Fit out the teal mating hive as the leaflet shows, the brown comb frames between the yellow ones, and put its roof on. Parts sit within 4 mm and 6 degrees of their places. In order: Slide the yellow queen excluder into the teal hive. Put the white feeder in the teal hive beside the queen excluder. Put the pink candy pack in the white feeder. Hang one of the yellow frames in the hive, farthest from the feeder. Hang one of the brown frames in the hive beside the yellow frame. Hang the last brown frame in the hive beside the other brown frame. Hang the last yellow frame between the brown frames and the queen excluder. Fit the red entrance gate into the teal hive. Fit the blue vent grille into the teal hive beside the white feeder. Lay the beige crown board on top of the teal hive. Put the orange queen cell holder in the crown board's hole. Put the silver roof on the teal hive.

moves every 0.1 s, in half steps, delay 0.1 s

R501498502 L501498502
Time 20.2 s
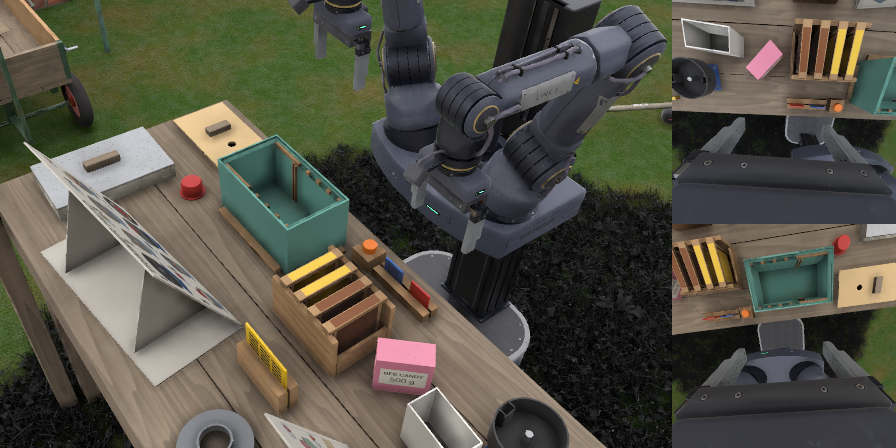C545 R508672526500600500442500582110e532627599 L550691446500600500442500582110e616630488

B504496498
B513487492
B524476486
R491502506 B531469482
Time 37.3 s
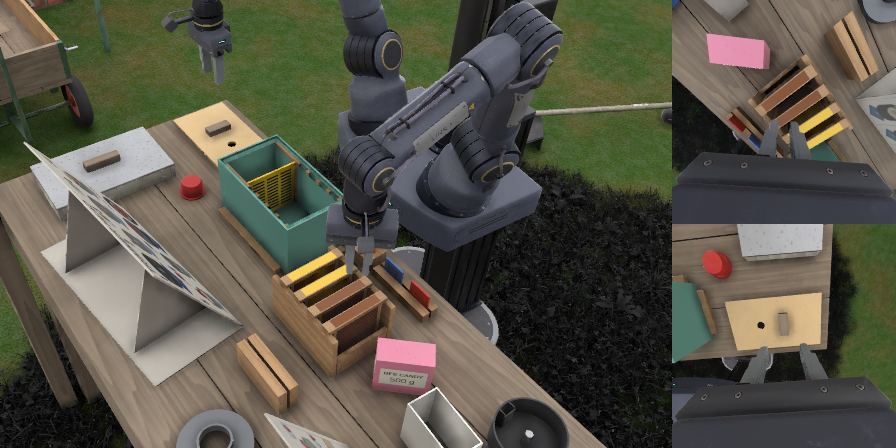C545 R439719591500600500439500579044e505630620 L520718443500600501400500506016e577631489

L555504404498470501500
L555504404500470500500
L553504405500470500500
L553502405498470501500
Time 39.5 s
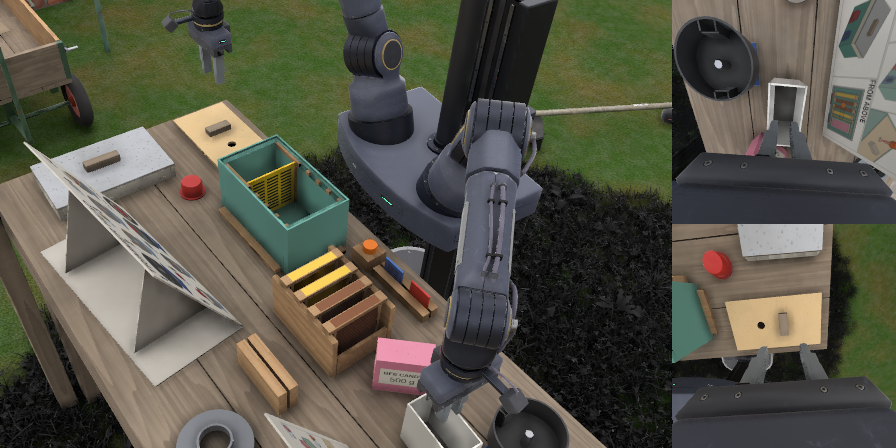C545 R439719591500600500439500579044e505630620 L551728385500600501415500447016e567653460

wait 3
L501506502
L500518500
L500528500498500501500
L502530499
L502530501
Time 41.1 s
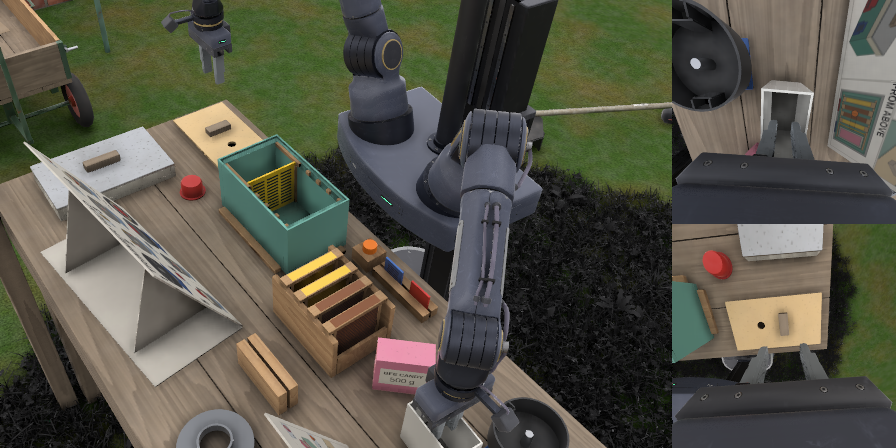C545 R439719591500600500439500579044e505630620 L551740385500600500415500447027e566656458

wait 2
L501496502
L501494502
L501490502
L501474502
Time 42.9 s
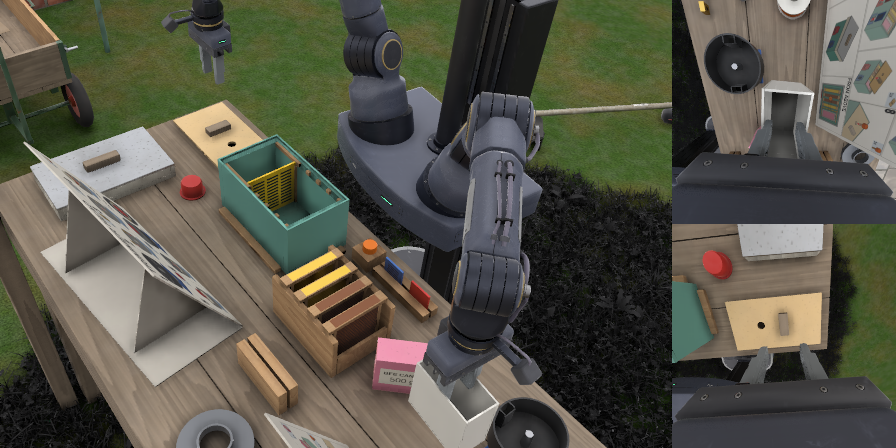C545 R439719591500600500439500579044e505630620 L551712385500600500415500447033e568651462

L484494533500508500500
L469488560500516500500
L457486584500524500500
L448484599500528500500
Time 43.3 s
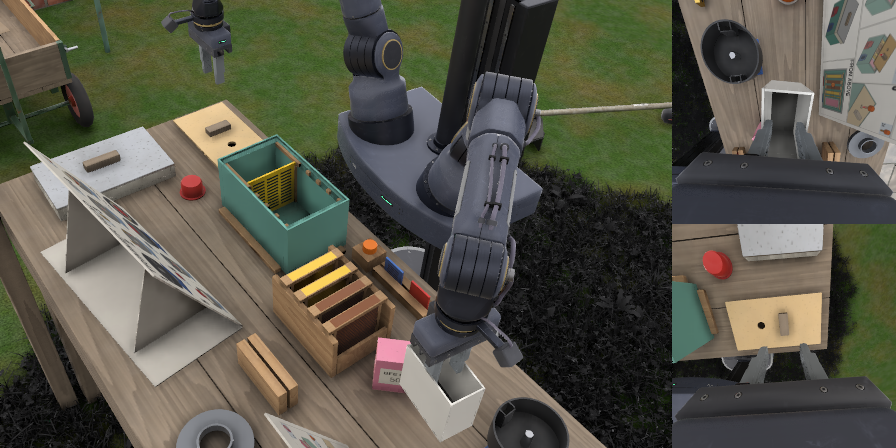C545 R439719591500600500439500579044e505630620 L545710396500600500410500457033e569643470

L447484604500528500500
L447484602500528500500
L447486602501530502500
L447486602501530502500
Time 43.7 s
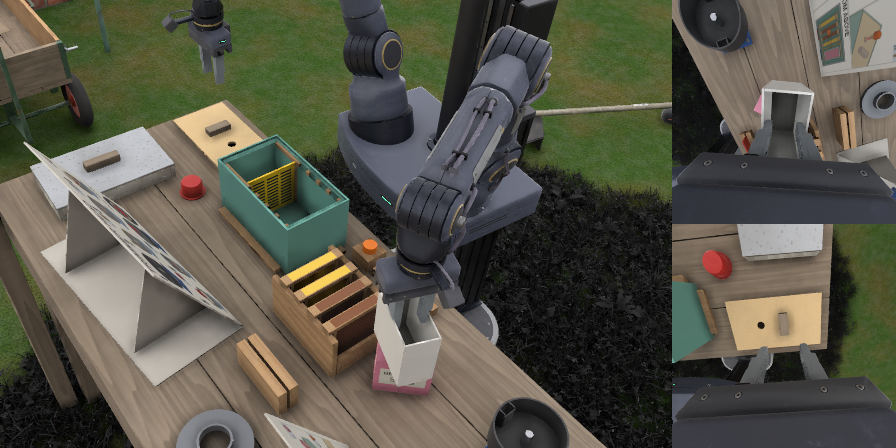C545 R439719591500600500439500579044e505630620 L533708417500600499403500477033e575634483

L447484602502528499500
L445484602502528499500
L447486602500528500500
L447486602500528500500
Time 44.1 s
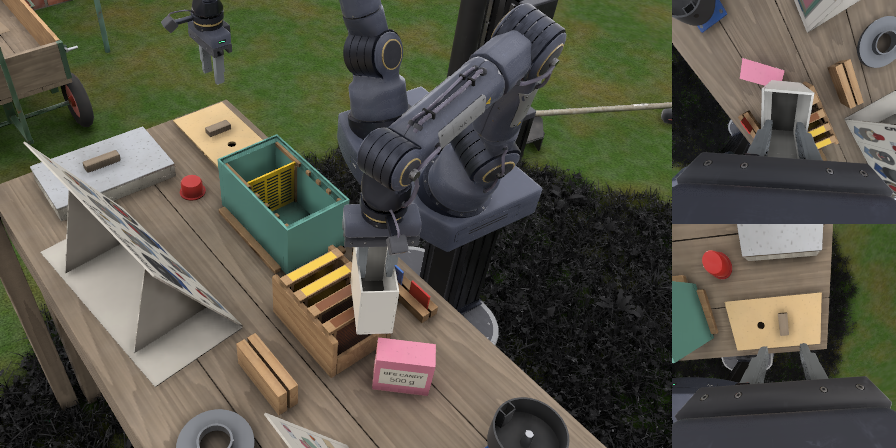C545 R439719591500600500439500579044e505630620 L522705436500600500400500496033e579631488

L447486602500528500500
L449486601502530499500
L450486599502528499500
L446486600501528502500
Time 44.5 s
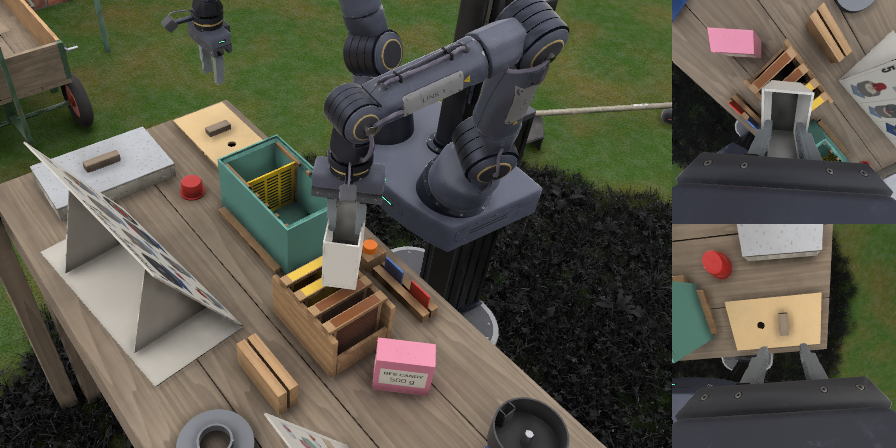C545 R439719591500600500439500579044e505630620 L511702458500600500402500518033e580630492

L446486600501528502500
L449486601502528499500
L447486602502530499500
L448486599500530500500
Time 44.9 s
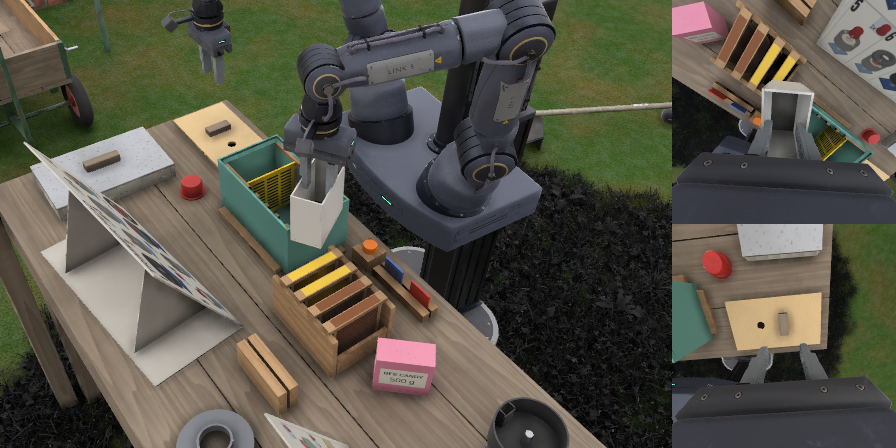C545 R439719591500600500439500579044e505630620 L499700479500600500407500538033e576629494

L448486599501528502500
L448486599501528502500
L447486602500528500500
L447486602500528500500
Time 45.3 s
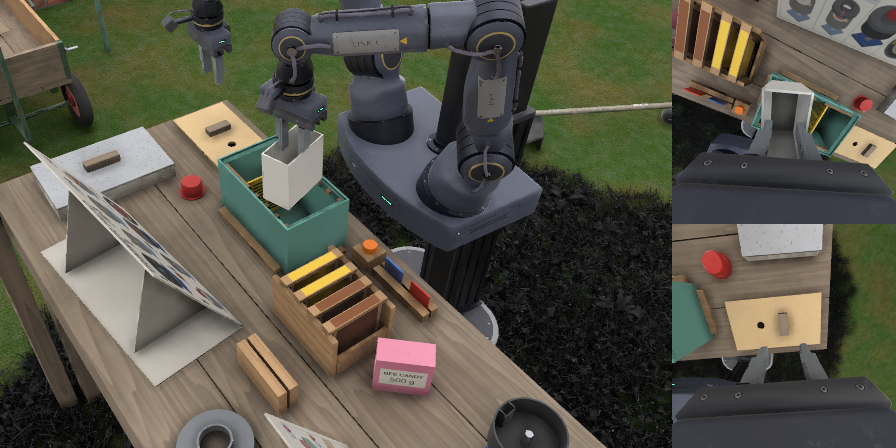C545 R439719591500600500439500579044e505630620 L487697501500600500418500557033e567629498

L447488602500530500500
L450490597501528502500
L453498592502526501500
L462520575502522499500
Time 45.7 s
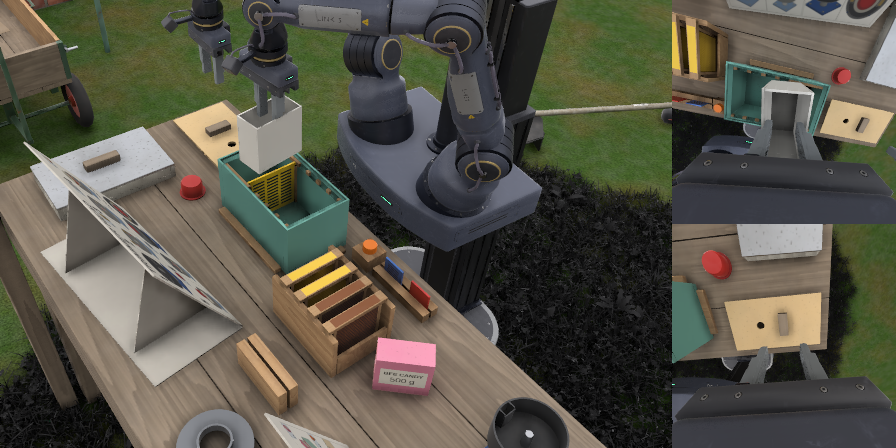C545 R439719591500600500439500579044e505630620 L475695522500600500431500573033e553632505

L472544551500516500500
L488546526
L498540509
L504520499
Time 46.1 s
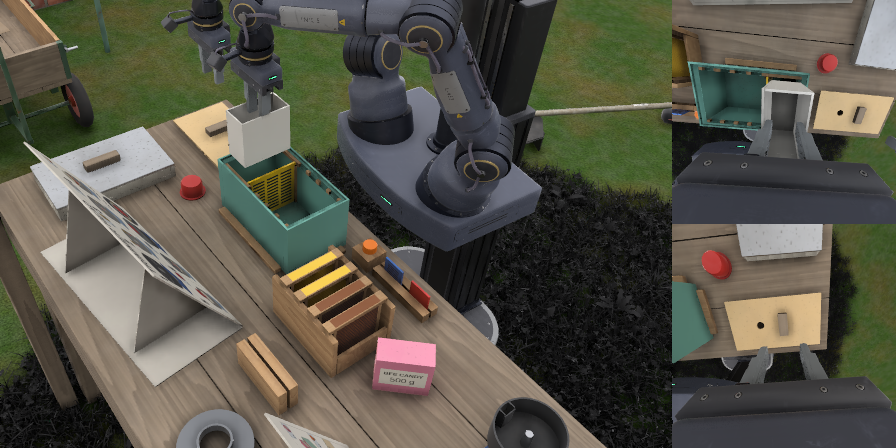C545 R439719591500600500439500579044e505630620 L470703532500600500439500579033e544635509

L503506497
hold
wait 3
L505498496
hold
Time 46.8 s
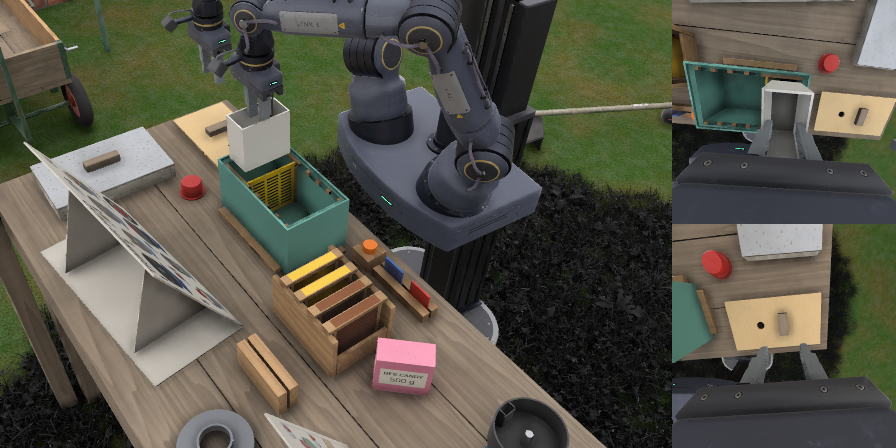C545 R439719591500600500439500579044e505630620 L470705532500600500438500579033e544635509

hold
hold
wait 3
L502508499
L502520501
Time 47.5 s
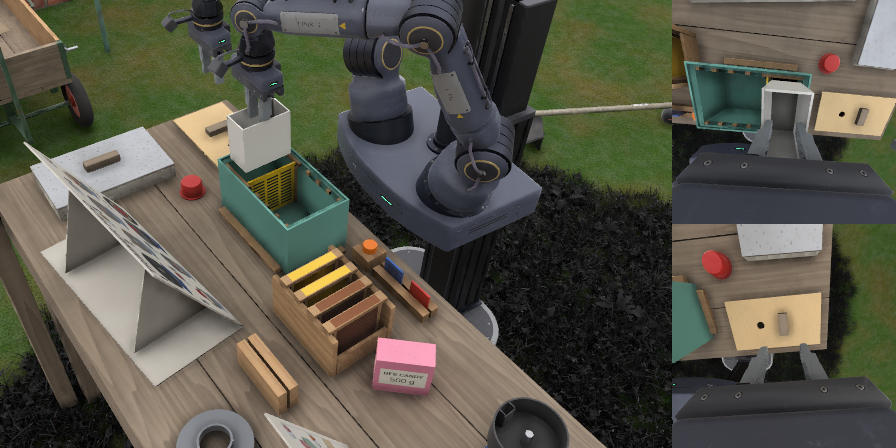C545 R439719591500600500439500579044e505630620 L470705531500600500438500579033e544635509

L502538499
L502552499
L504566499
L504574499
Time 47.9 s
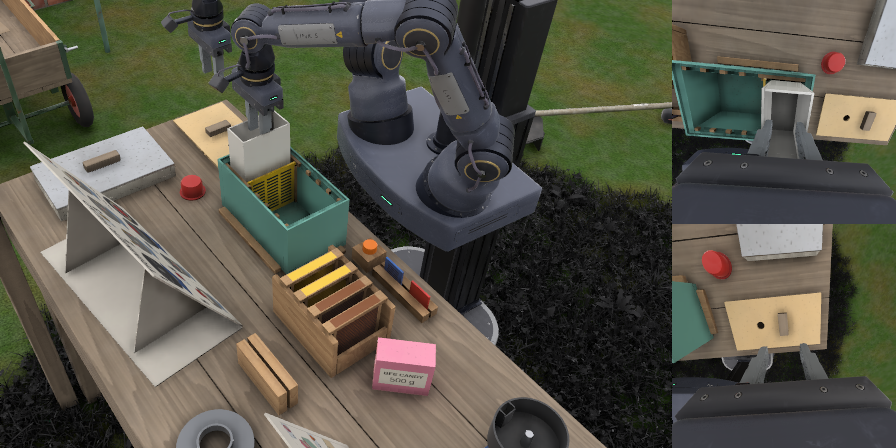C545 R439719591500600500439500579044e505630620 L470715532500600500439500579033e543636509

L504576499
L504574499
L502560499
L502544499
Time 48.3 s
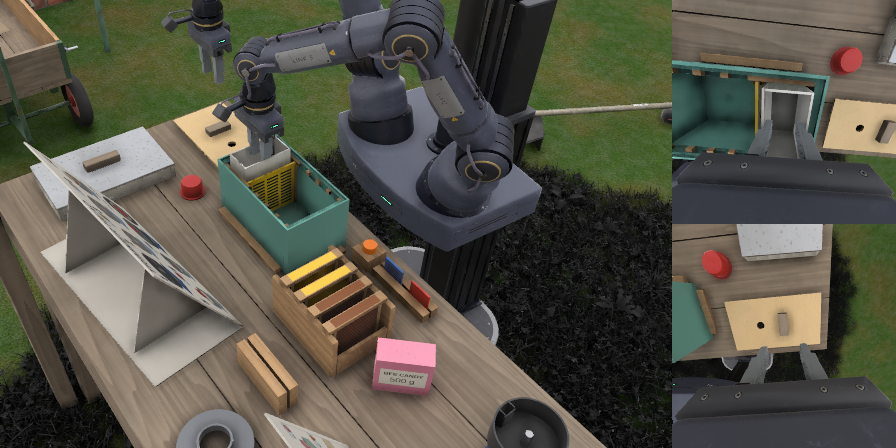C545 R439719591500600500439500579044e505630620 L470733531500600500438500579033e537639509

L502526499
L504516499
hold
hold
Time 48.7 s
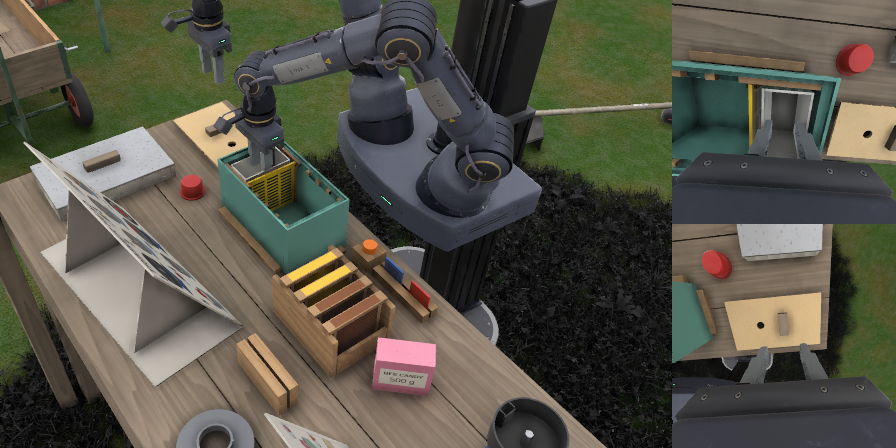C545 R439719591500600500439500579044e505630620 L470737531500600500438500579033e535640509

L502498499500502500490
hold
hold
hold
hold
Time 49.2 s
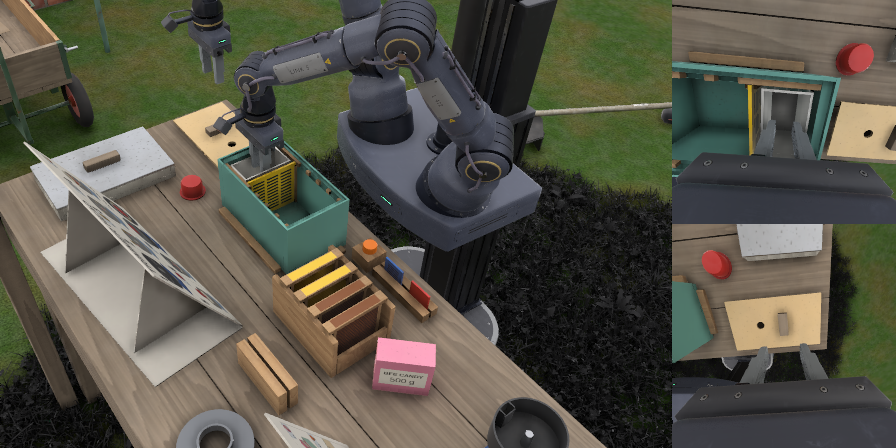C545 R439719591500600500439500579044e505630620 L470737531500600500439500579023e535640509

hold
L504484499
L504464499
L502434499
L505414496500500500540
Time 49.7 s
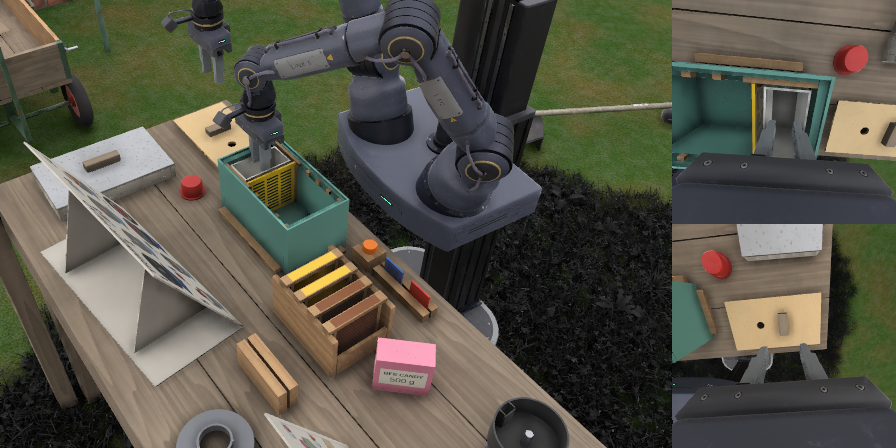C545 R439719591500600500439500579044e505630620 L470732531500600500439500579023e537640509

L516416481500504500540
L527434462500508500540
L541464437500512500540
L553486415500516500534
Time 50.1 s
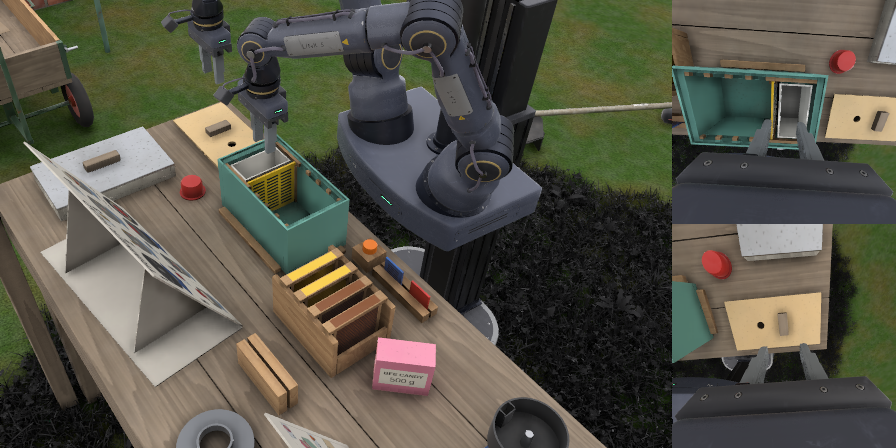C545 R439719591501600500439500579044e505630620 L475716524500600500444500583050e548634505

L559502405500518500500
L561506405500518500500
L561508405500518500500
L561508405500518500500
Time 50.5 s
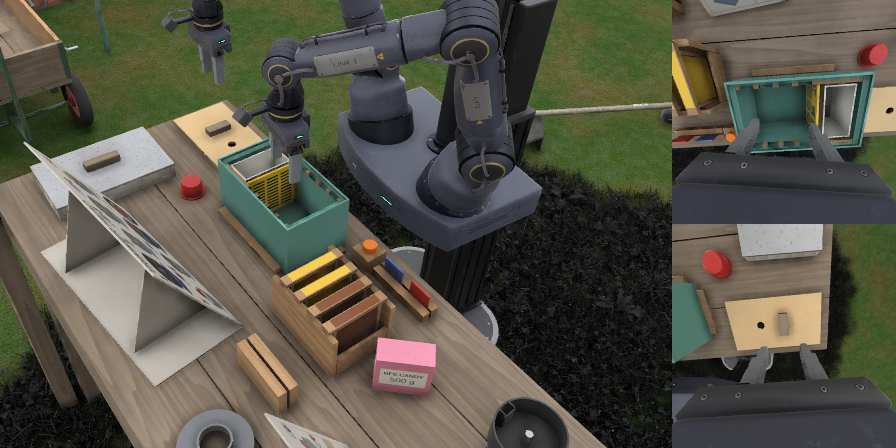C545 R439719591501600500439500579044e505630620 L486717506499600500454500589070e558632498

L560508407500518500500
L558506408500518500500
L560506407499518498500
L561508405498518499500
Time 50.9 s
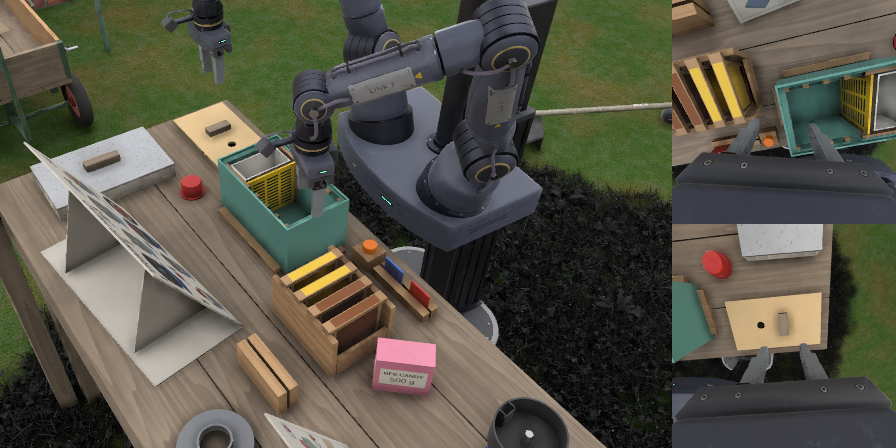C545 R439719591500600500439500579044e505630620 L498718486499600501466499594070e570631492

L560508407498520501500
L561508405500520500500
L558506408500518500500
L558506408498518501500
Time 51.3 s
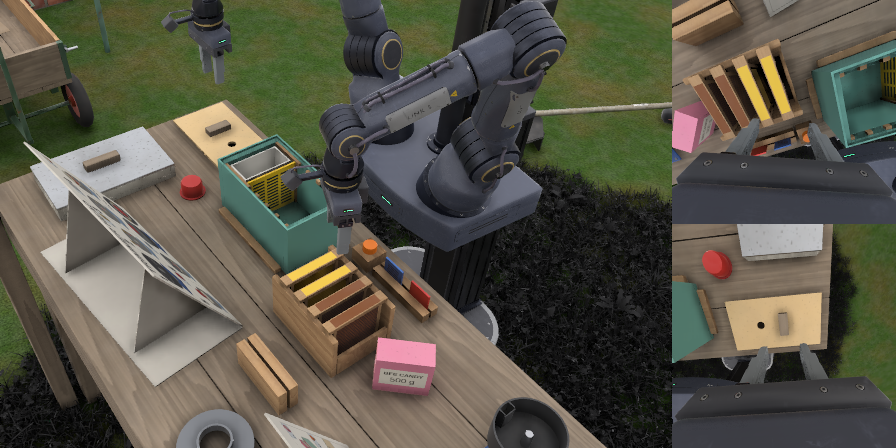C545 R439719591500600500439500579044e505630620 L511720465500600501480499598070e579631489

L558508408498518501500
L559508405500520500500
L561508405499520498500
L558506409499518498500
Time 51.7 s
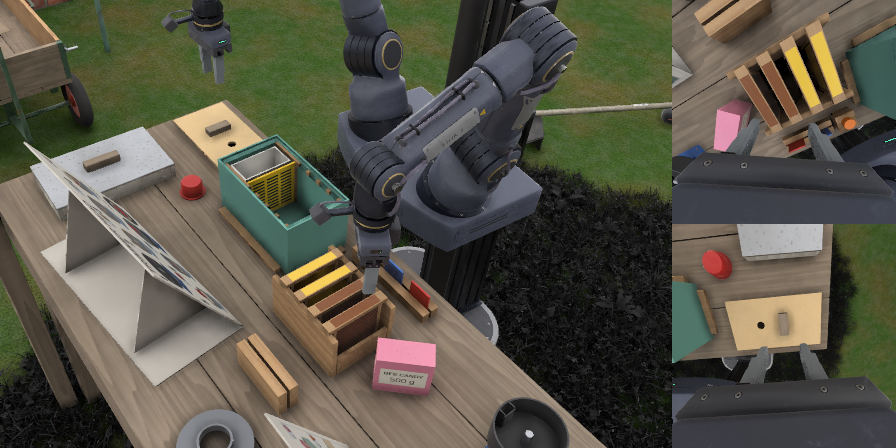C545 R439719591500600500439500579044e505630620 L525723442500600501496499600070e582632486

L558506409498518501500
L556510410498518501500
L548520425500516500500
L538528442500512500500
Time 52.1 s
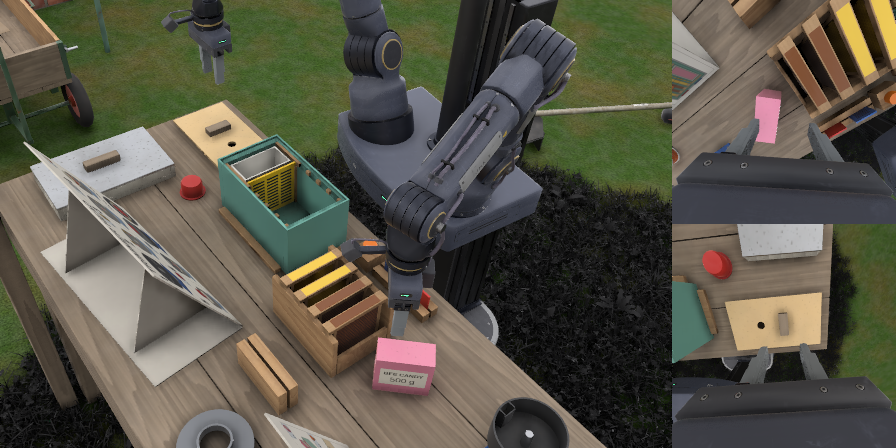C545 R439719591500600500439500579044e505630620 L536724425500600500507500600070e582634482

L524532466498506501500
L510532485
L503518497
hold
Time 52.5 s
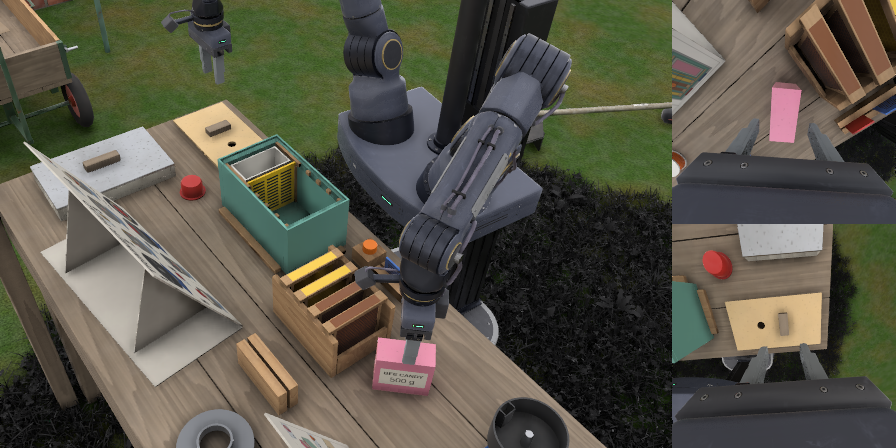C545 R439719591500600500439500579044e505630620 L540731419500600500511500599070e580637477

hold
L501498502500502500500
L501500502
hold
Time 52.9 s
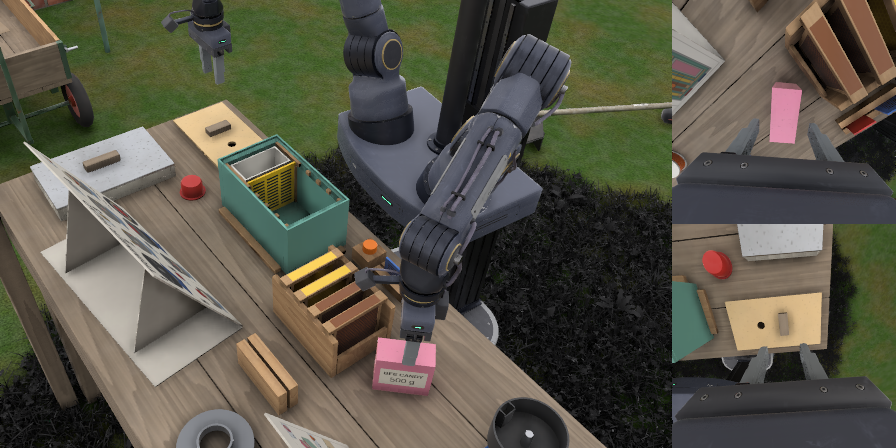C545 R439719591500600500439500579044e505630620 L540732419500600500512500599070e580637476

hold
hold
L501498504
L499498504
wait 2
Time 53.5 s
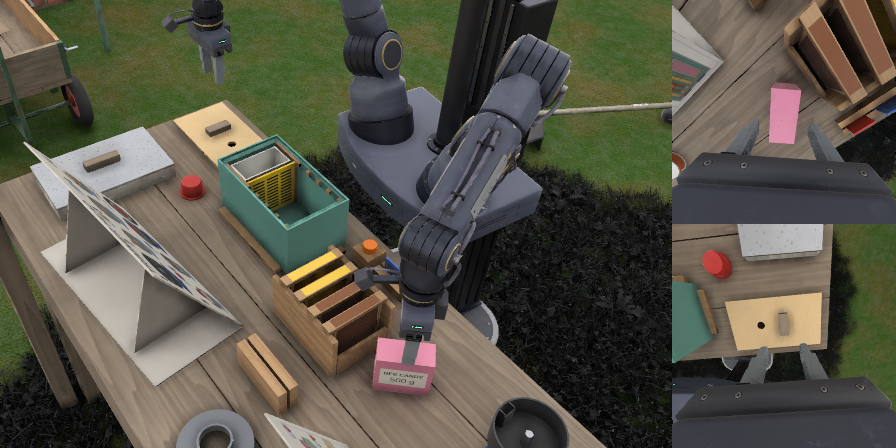C545 R439719591500600500439500579044e505630620 L539732419500600500512500599070e580637477

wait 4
L502508501
L502518501
L502526501500498500500
L500530500
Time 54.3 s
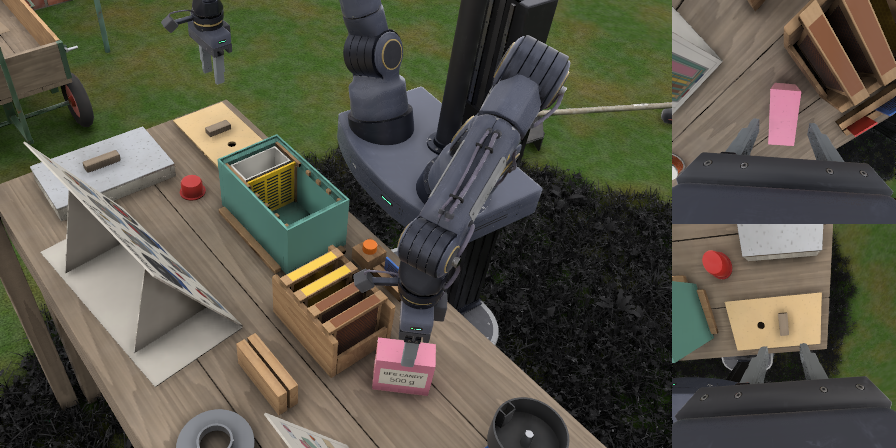C545 R439719591500600500439500579044e505630620 L540734419500600500512500599070e579638476

L501526502
L501518502
L502510501
hold
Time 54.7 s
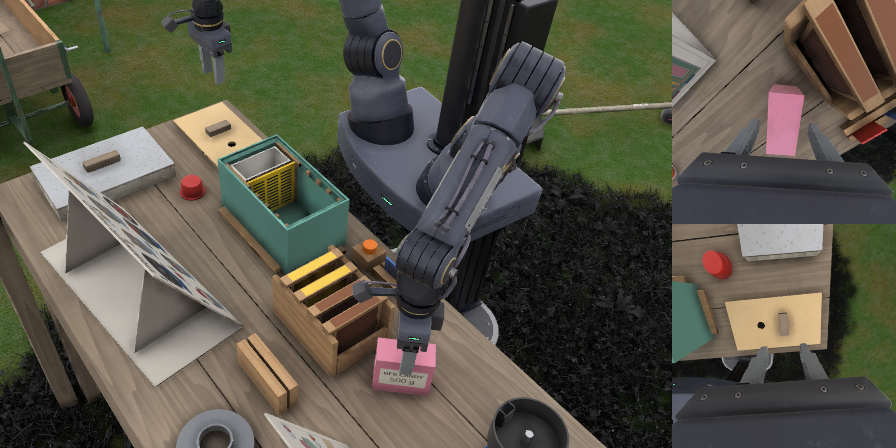C545 R439719591500600500439500579044e505630620 L539739419500600500511500599070e578639474

hold
L501498502500500500472
hold
hold
hold
